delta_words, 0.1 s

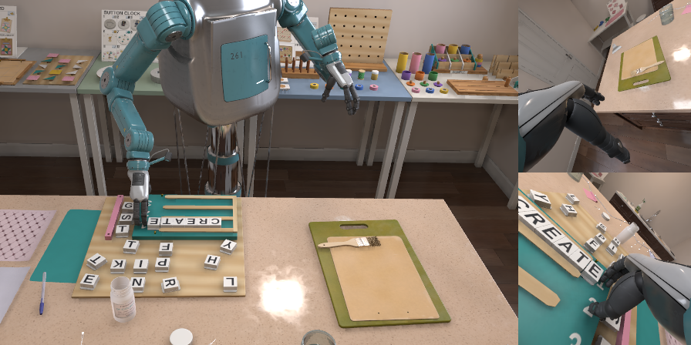R -300 918 1165, 0 100 0, 5 0 -100, 45, tips 15 17 124, 21 77 126, 4 77 126. L 291 670 1473, 0 100 0, -67 0 74, 96, tips 15 12 123, 21 -106 124, 4 -106 125. Base. Camera 960, 3 54 84, 100 -5 0

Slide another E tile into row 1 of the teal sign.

R right 10 away 2 open 1t500500500i500500500m500501500 L right 0 B500500500
